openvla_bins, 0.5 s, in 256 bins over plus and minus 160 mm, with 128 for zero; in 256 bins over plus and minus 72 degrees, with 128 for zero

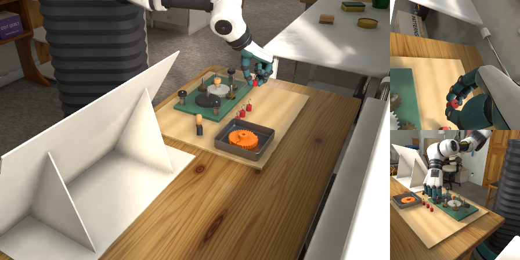R 171 -142 1052, 0 83 55, 95 -17 26, 7, tips 16 38 123, 24 59 124, 6 60 125, -10 41 58, -21 40 53. Base. Camera 550, 1 -83 -56

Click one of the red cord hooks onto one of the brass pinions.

55 102 148 128 127 127 0 128 128 128 128 128 128 128 128 128 127 129 127 128 129 127 128 128 128
